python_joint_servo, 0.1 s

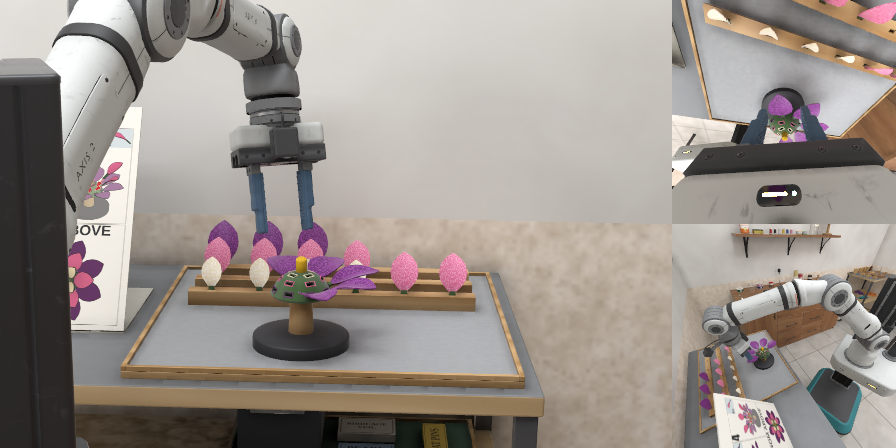R joints 37 46 60 -10 88 -34, 538 -413 140, -28 -1 -96, -3 -100 2, 47. Torso joints 411. Camera -757 -1 464, 91 -34 -23, -34 -94 1
arm.servo_j([0.649, 0.794, 1.041, -0.178, 1.530, -0.591])
arm.gripper.move(0.047)
torso.move(0.411)

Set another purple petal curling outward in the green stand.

arm.servo_j([0.689, 0.799, 0.979, -0.031, 1.378, -0.542])
